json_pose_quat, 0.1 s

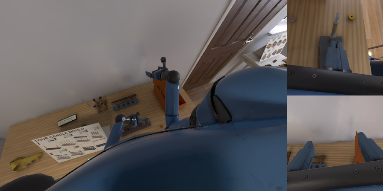R 535 -278 1214, 83 9 -55, 11 -99 0, 94. L 293 -98 916, -12 -69 -71, -98 17 0, 2. Base. Camera 92 -25 1739, 46 -18 -87, -37 -93 0
{"right": {"position": [0.535, -0.278, 1.214], "rotation": [0.025, -0.878, -0.046, -0.475], "gripper": 0.094}, "left": {"position": [0.293, -0.098, 0.916], "rotation": [0.292, 0.595, -0.709, 0.243], "gripper": 0.002}, "base": [0.000, 0.000, 0.000]}

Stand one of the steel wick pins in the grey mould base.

{"left": {"gripper": 0.015}}
